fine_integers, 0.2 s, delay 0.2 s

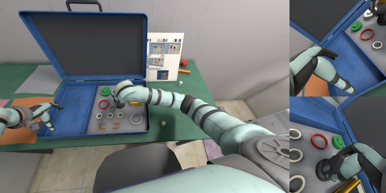R 448 65 840, 1 0 -100, 86 52 1, 38, tips 13 12 105, 18 62 105, 3 63 105. L 360 309 918, -10 0 -99, -99 1 10, 81, tips 13 10 103, 18 -89 104, 3 -89 105. Base. Head -12 49. Camera 149 -14 1325, 52 -13 -84, -20 -98 3
44843,6522,83986,15413,27333,75,3776,1285,1244,10454,1842,6227,10518,308,6334,10521,35997,30862,91849,21531,-21837,-1057,8060,1270,1028,10333,1783,-8898,10428,340,-8948,10526,0,0,0,-2017,8511

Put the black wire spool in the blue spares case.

44680,6485,83107,15413,27337,83,2297,1398,3230,10055,1729,4958,10225,349,5518,10320,36000,30873,91843,21537,-21842,-1070,8060,1269,1027,10333,1784,-8898,10428,339,-8946,10526,-13,5,0,-2023,8508
